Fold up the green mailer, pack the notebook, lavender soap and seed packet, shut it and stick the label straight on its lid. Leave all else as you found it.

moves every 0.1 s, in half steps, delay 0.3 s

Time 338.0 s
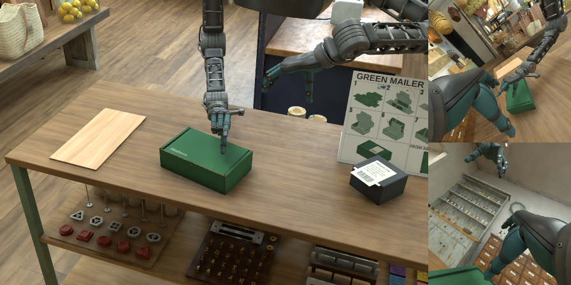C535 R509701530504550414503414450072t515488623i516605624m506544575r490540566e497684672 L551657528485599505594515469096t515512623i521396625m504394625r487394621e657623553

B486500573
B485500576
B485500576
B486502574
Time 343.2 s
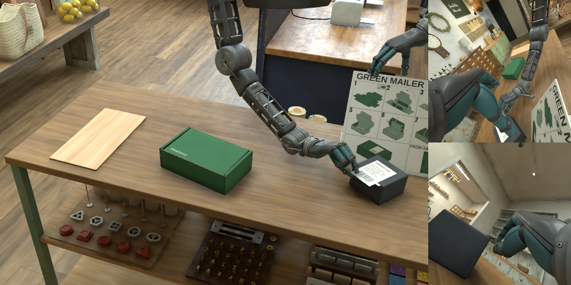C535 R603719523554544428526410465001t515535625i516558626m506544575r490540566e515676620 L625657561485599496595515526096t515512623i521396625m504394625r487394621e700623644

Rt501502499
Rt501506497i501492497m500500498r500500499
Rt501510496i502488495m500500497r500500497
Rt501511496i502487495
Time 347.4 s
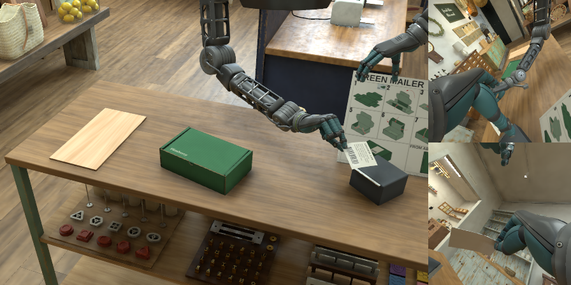C535 R585692515547541421520409465000t515541624i517552625m507544563r490542556e501680627 L612657551485599498598515515096t515512623i521396625m504394625r487394621e696623628

B517497440
B514498451
B510499464
B505499480
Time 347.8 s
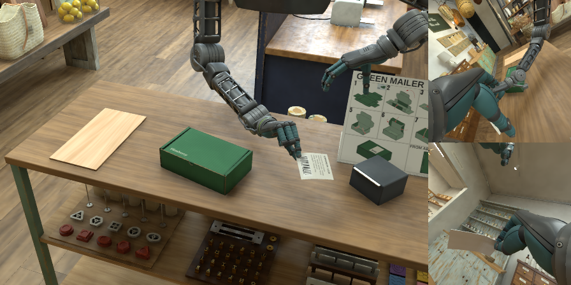C535 R552692504530541414513409461000t515541624i517552625m507544563r490542556e493680632 L586657534485599501599515495096t515512623i521396625m504394625r487394621e684623594

hold
hold
hold
hold
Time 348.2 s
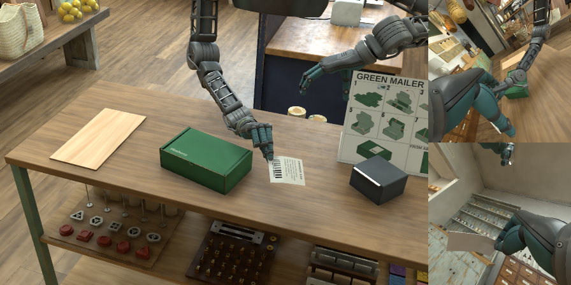C535 R537692502522541411509409461000t515541624i517552625m507544563r490542556e489680635 L573657528485599502598515486096t515512623i521396625m504394625r487394621e674623575

hold
hold
hold
R469502522499486498500 L467528508497508497500t500489501i500511500m500512500r500512500
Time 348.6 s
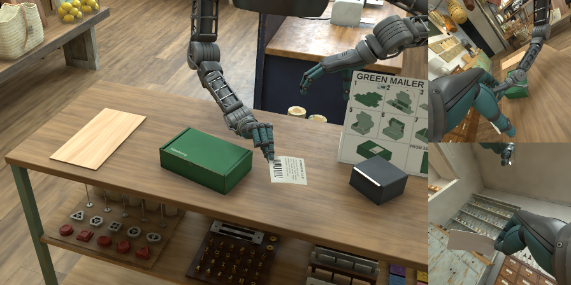C535 R538692502522541411509409460000t515541624i517552625m507544563r490542556e489680635 L574657529485599502598515487096t515512623i521396625m504394625r487394621e674623576

R438502544499472498500 L435554514496516495500
R414504554497466500500 L412566518496520495500t500485501i500512500m500512500r500512500
R423504552496466498500 L421564516495520494500t499488500i500511500m500512500r500512500
R428506552497464497500 L427562514493520495500t499487500i500513500m500512500r500512500
R424504553499464498500 L424564516493520495500t500487500i500512500m500512500r500512500
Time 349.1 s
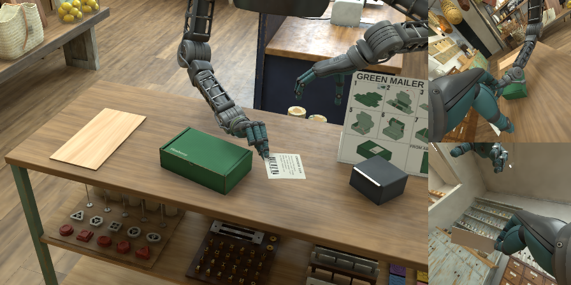C535 R532693507531540414513408462000t515541624i517552625m507544563r490542556e475678636 L567663530487599502597513481085t516504624i521406626m504403625r488403622e669629572

R421504553499464498500 L421564519493520495500t500488500i500512500m500512500r500512500
R426504552499464498500 L422564517495520494500t500490500i500512500m500512500r500512500
R428506552499464498500 L425564518495520494500t500491500i500512500m500512500r500512500
R427504550497464497500 L422564517493520495500t500491500i500505500m500511500r500511500e423526479
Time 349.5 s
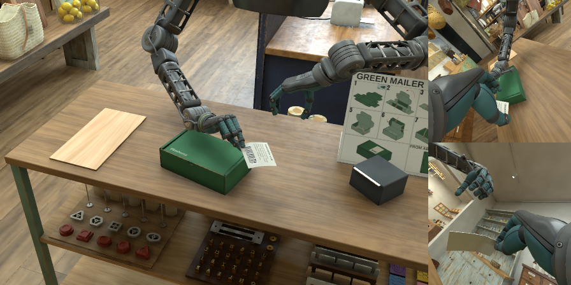C535 R517693518552538423521407469000t515541624i517552625m507544563r490542556e448666636 L550677534490600499594509466056t515489624i521419625m504416625r488417621e655640565

R431506549497466497500 L424564516493518495500t500491500i500505500m500505500r500505500
R439510543499470498500 L430560514493518495500t500497500m500504500r500504500
R455518531500478500500 L457536511t500499500i500501500m500501500
R476526518500486500500 L486512505t501495498i500504499m500504499r500501500
